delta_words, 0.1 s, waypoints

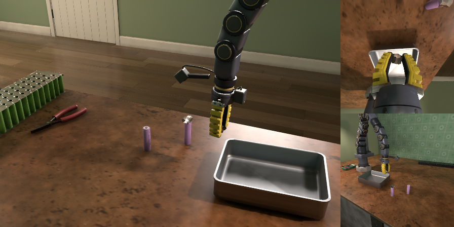R 107 365 660, -4 100 3, 46 -1 89, 22. Camera 486, 0 45 89, 100 0 0

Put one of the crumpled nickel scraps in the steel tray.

R right 26 down 5 near 12 tipaway 1 tipleft 2 close 4
